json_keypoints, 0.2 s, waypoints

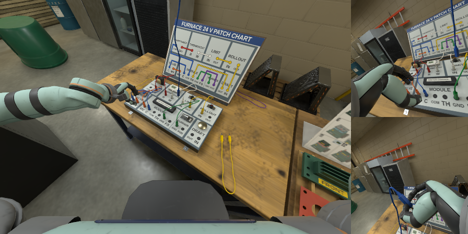R 506 -59 588, 44 77 -47, 87 -49 0, 3, tips 16 26 90, 17 47 92, 6 37 53. L 481 175 207, 17 -36 -92, -98 -6 -16, 36, tips 13 -15 104, 20 -64 105, 6 -64 105. Base. Head 0 49. Camera 119 1 572, 58 0 -81, 0 -100 0
{"right": {"points": [453.6, -151.5, 644.6, 495.9, -53.7, 588.2, 515.9, -65.1, 588.2], "thumb": [16.4, 26.4, 90.4], "index": [16.9, 46.6, 91.6], "middle": [5.5, 37.4, 52.9]}, "left": {"points": [460.2, 217.9, 317.7, 453.2, 173.6, 202.9, 508.7, 176.9, 212.1], "thumb": [12.9, -15.0, 104.3], "index": [19.7, -63.8, 105.2], "middle": [5.7, -64.1, 105.4]}, "base": [0.0, 0.0, 0.000], "head": [0.000, 0.851]}

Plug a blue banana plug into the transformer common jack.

{"right": {"points": [453.2, -151.2, 644.7, 496.8, -54.1, 588.4, 514.2, -64.0, 588.4], "thumb": [17.0, 34.0, 87.0], "index": [17.1, 40.3, 88.5]}, "left": {"points": [460.6, 217.5, 318.0, 453.4, 173.7, 203.0, 508.6, 176.9, 212.0], "thumb": [12.1, -15.1, 104.3]}, "base": [-0.1, 0.1, 0.000], "head": [0.001, 0.849]}
